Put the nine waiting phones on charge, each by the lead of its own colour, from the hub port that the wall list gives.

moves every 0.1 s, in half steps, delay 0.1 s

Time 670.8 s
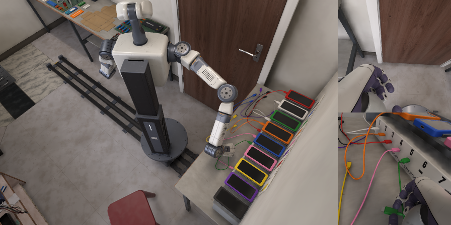C557 R559825391500593538600500501002t517534606i519556608m506544565r490542558l478541552e555730427 L440791572535574443466453418014t517474606i517433608m507457574r490460566l479461560e356783535

R487502486500504500500 B500499509
R490502490500504500500 B500500508
R492500493 B500500506
R492498493500502500500 B500500505
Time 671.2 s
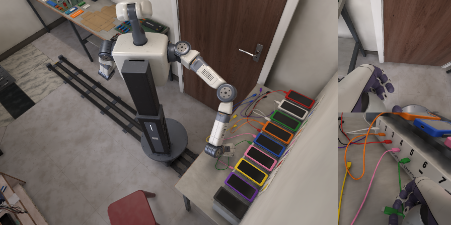C557 R559825391500593538600500501002t517534606i519556608m506544565r490542558l478541552e554731428 L438791572537574444468453417014t517474606i517433608m507457574r490460566l479461560e354783532

R495500493
B500500502
hold
hold
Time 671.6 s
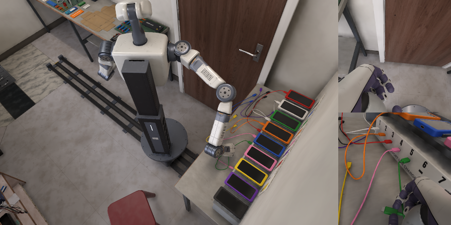C557 R559825391500593538600500501002t517534606i519556608m506544565r490542558l478541552e554732428 L436791572537574444469453417014t517474606i517433608m507457574r490460566l479461560e354783532

hold
hold
R498458511499504497500
R497416521500510496500
